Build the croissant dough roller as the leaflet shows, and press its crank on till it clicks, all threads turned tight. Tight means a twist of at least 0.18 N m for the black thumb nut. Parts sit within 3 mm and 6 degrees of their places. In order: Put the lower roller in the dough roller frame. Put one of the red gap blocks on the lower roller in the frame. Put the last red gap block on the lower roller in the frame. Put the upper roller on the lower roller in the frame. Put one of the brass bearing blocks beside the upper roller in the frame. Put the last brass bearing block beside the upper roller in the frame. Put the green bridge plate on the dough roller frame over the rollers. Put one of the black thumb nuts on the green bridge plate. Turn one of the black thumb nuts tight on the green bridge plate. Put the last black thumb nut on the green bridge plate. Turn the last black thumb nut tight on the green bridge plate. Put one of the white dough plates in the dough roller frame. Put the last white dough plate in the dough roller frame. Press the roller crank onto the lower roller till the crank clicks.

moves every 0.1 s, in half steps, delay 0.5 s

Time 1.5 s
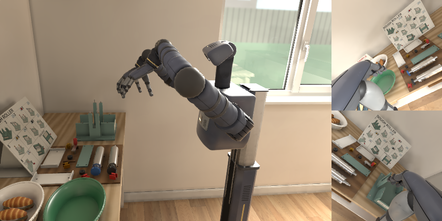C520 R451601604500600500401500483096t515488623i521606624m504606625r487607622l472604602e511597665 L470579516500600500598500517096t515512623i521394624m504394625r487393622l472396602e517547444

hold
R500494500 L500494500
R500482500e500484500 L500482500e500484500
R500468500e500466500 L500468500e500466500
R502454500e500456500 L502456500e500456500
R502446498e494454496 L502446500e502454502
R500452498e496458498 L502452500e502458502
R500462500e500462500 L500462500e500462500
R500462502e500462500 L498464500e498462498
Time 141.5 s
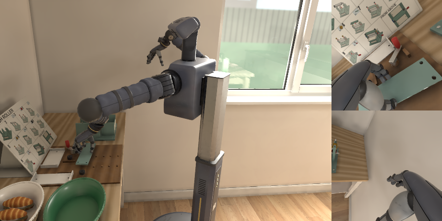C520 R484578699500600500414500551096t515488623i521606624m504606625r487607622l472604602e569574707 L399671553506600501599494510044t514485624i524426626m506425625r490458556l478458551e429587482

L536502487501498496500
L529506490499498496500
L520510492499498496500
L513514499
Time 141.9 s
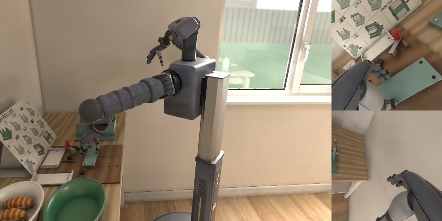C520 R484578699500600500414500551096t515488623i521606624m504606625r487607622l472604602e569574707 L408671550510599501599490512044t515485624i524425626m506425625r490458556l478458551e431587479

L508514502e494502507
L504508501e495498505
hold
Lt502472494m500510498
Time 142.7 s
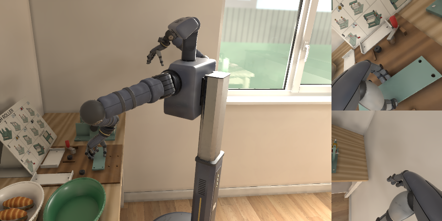C520 R484578699500600500414500551096t515488623i521606624m504606625r487607622l472604602e569574707 L416675548513599502598487514044t516485625i523426625m506426624r490458556l478458551e432587478

Lt500502500i500498500m500498500
Lt501503500i500496500m500496500
Lt501504500i500495500m500495500
Lt500511499i500488500m500488500r500500503l500501504
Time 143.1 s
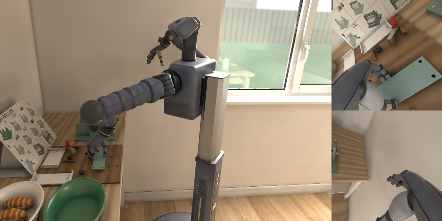C520 R484578699500600500414500551096t515488623i521606624m504606625r487607622l472604602e569574707 L416675548513599502598487514045t516486625i524426625m506426624r490458556l478458551e432588478

Lt500512500m500490501r500501504l500501503
Lt500511499i500493500r500502507l501502505
Lt500503500m500497500l500500503
Lt499497500r500500503l500500503
L502500500m500498500r500500502l500500502
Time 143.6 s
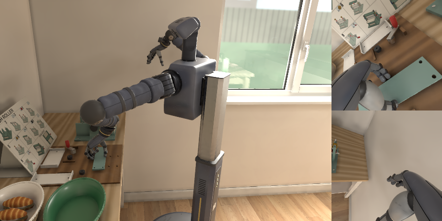C520 R484578699500600500414500551096t515488623i521606624m504606625r487607622l472604602e569574707 L416675548513599502598487514056t516490624i524419625m506419625r490458557l478459552e432588478

Lt500497500r500500502
L504498501500500502500l500500501
L506498501499500504500r500500501l500500501
L506500501500500508500
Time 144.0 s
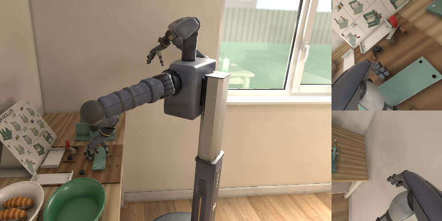C520 R484578699500600500414500551096t515488623i521606624m504606625r487607622l472604602e569574707 L416675548513599502598487514072t515499624i524412625m506412625r490459564l478460556e432588478

L508500502500500508500
L508500502498498508500
L508502502498498508500l501501501
L506504501498500508500
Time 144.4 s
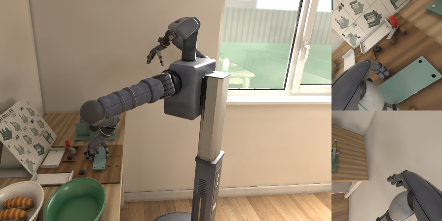C520 R484578699500600500414500551096t515488623i521606624m504606625r487607622l472604602e569574707 L417675548512599501598488514069t515496624i524412625m506411625r490459565l478460558e432588479

L504504501499500506500
L502506500499500504500
hold
L500502498
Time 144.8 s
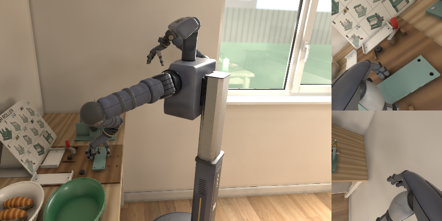C520 R484578699500600500414500551096t515488623i521606624m504606625r487607622l472604602e569574707 L418675548505600501599495515069t515496624i524412625m506411625r490459566l478460559e431590480

hold
hold
L502502500
Lt500494500i500505500m500504500
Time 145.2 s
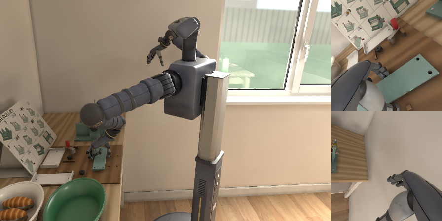C520 R484578699500600500414500551096t515488623i521606624m504606625r487607622l472604602e569574707 L419676548502600500599498515069t515496624i524412625m506411625r490460566l479461559e431591481

L502502498i500506500m500505500
Lt500494500i500506500
Lt500494500i500505500m500505500
Li500501500m500505500
Lt500500501i500499500m500505500
Lt500501500m500505500
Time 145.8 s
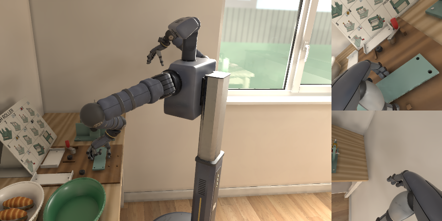C520 R484578699500600500414500551096t515488623i521606624m504606625r487607622l472604602e569574707 L419677548502600500599498515064t515493624i524415625m506412625r490460566l479461559e431592481

L500502500t500494500i500504500m500502500
Lt501484498i499509500m500506499r500500498l500500498
Lt501474496i499513499m500510498r500500497
Lt502474495i499513499m500512498l501500497
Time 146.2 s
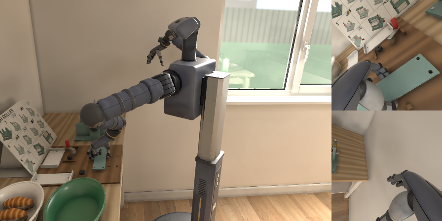C520 R484578699500600500414500551096t515488623i521606624m504606625r487607622l472604602e569574707 L419677548502600500599498515056t515488624i524417625m506417625r490460566l479461559e431592481

Lt502474495i499515498m500514497r500500497
Lr500500497l501499497
L500502500500502498500m499514497r500500497
Lr500500497l500500498
Lr500499497l500500498
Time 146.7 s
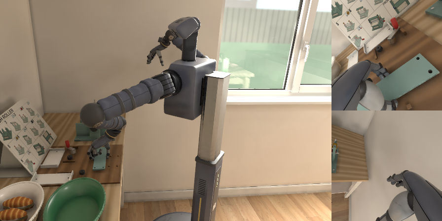C520 R484578699500600500414500551096t515488623i521606624m504606625r487607622l472604602e569574707 L419677548502600500599498515052t515486624i524418625m506418625r490460563l479461557e431592481

hold
hold
L500496500r499499498l500499499
L500492500
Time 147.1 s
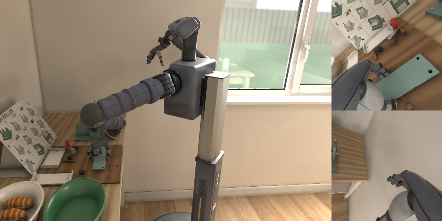C520 R484578699500600500414500551096t515488623i521606624m504606625r487607622l472604602e569574707 L419677548502600500599498514052t515486624i524418625m506418625r490460560l479460554e431591481

L500482502
L500476500r500499499l500499499
L500482500
L500490500
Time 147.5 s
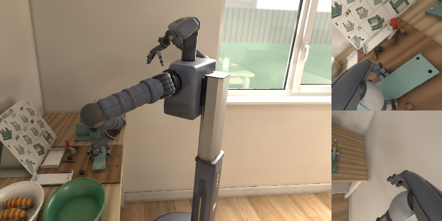C520 R484578699500600500414500551096t515488623i521606624m504606625r487607622l472604602e569574707 L419677548502600500599498514052t515486625i524419625m506419625r490459557l479460552e431591481

hold
hold
L500480502
L499458506
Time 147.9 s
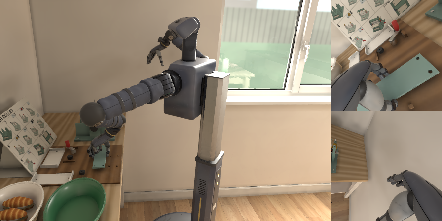C520 R484578699500600500414500551096t515488623i521606624m504606625r487607622l472604602e569574707 L419673548502600500599498514052t515486625i524419625m506419625r490458556l478458551e431590479

L492438525
L488428546e475482529
L483420560e466480542
L481416566e465480548
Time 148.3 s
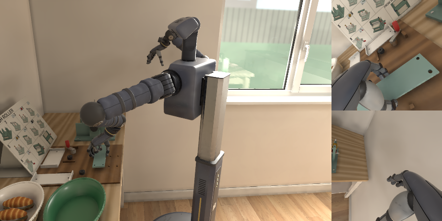C520 R484578699500600500414500551096t515488623i521606624m504606625r487607622l472604602e569574707 L419671548503600500599497514052t515486625i524419625m506419625r490457556l478458551e432589479

L481416566t501473494e464476551
L482416564500502500500
L482414562
L482416564500502498500
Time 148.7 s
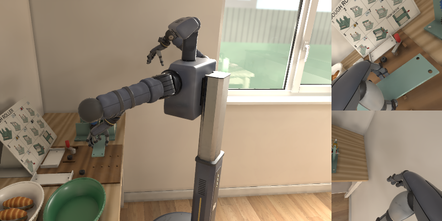C520 R484578699500600500414500551096t515488623i521606624m504606625r487607622l472604602e569574707 L416656557502600500599498514052t515486625i524419625m506419625r490457556l478458551e428585483

L480424571
L476438579
L474462590e475480585
L474484599500502500500e481490596
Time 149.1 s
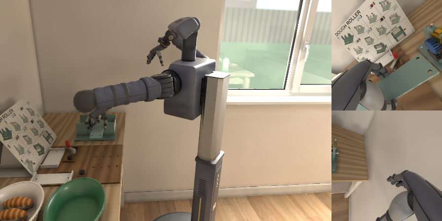C520 R484578699500600500414500551096t515488623i521606624m504606625r487607622l472604602e569574707 L412638571503600500599497513052t515486624i524419625m506419625r490457556l478458551e420580495

L473496603e486496593
L471500602e493502595
L471498602502502500500e499500590
L472500600e505496589
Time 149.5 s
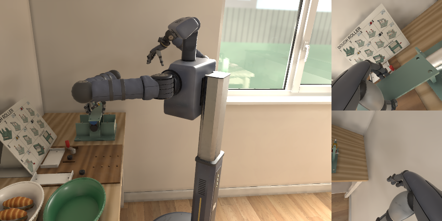C520 R484578699500600500414500551096t515488623i521606624m504606625r487607622l472604602e569574707 L407625588504600500599496513052t515486624i524419625m506419625r490457556l478458551e415575512

L472502600502502500500
L473504596
L479516575502502500500
L487522550
